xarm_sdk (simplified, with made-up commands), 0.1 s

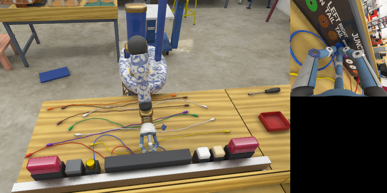R 654 -7 57, 90 -1 -44, 22 -86 45, 8, tips 0 -15 146, 6 3 145, -11 9 147. Base. Camera 1131 -116 962, -69 10 -72, 13 99 2
arm.set_servo_cartesian([654.0, -7.4, 57.5, 134.1, -50.8, 52.7])
arm.set_gripper_position(48)
arm.move_thumb(0.0, -15.3, 145.8)
arm.move_index(5.9, 3.2, 144.7)
arm.move_middle(-10.8, 8.9, 146.5)
base.move(0.0, 0.0, 0.0)

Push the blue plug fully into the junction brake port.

arm.set_servo_cartesian([650.3, -7.1, 52.7, 134.1, -50.8, 52.7])
arm.set_gripper_position(109)
arm.move_thumb(0.0, -19.3, 146.3)
arm.move_index(10.9, 6.2, 146.2)
arm.move_middle(-12.9, 8.4, 146.5)
base.move(-0.1, 0.0, 0.0)
